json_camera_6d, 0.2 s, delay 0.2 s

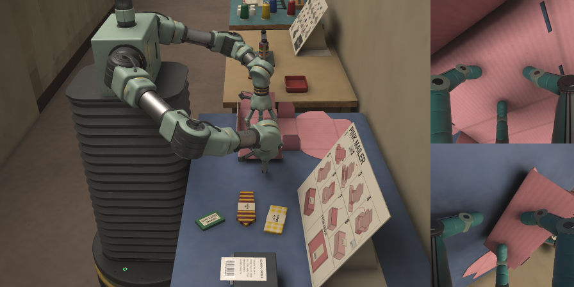R 174 42 1653, 6 29 96, 3 -96 28, 60, tips 0 -39 141, 33 18 140, -33 18 140. L 185 -69 1877, 4 84 53, 6 -53 84, 68, tips 0 42 144, 37 -20 144, -37 -22 145. Base. Camera 980, -4 -84 -54
{"right": {"position": [0.174, 0.042, 1.653], "rotation": [-0.998, -0.009, 0.066, 0.027, -0.958, 0.284], "gripper": 0.060, "thumb": [0.000, -0.039, 0.141], "index": [0.033, 0.018, 0.140], "middle": [-0.033, 0.018, 0.140]}, "left": {"position": [0.185, -0.069, 1.877], "rotation": [-0.998, 0.004, 0.069, 0.056, -0.535, 0.843], "gripper": 0.068, "thumb": [0.000, 0.042, 0.144], "index": [0.037, -0.020, 0.144], "middle": [-0.037, -0.022, 0.145]}, "base": [0.000, 0.000, 0.000]}

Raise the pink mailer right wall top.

{"right": {"position": [0.176, 0.021, 1.671], "rotation": [-0.997, -0.007, 0.076, 0.009, -1.000, 0.028], "gripper": 0.063, "thumb": [0.000, -0.039, 0.141], "index": [0.034, 0.022, 0.141], "middle": [-0.033, 0.020, 0.141]}, "left": {"position": [0.183, -0.057, 1.888], "rotation": [-0.998, -0.002, 0.066, 0.057, -0.535, 0.843], "gripper": 0.075, "thumb": [0.000, 0.046, 0.145], "index": [0.045, -0.030, 0.146], "middle": [-0.033, -0.018, 0.145]}, "base": [0.000, 0.000, 0.000]}
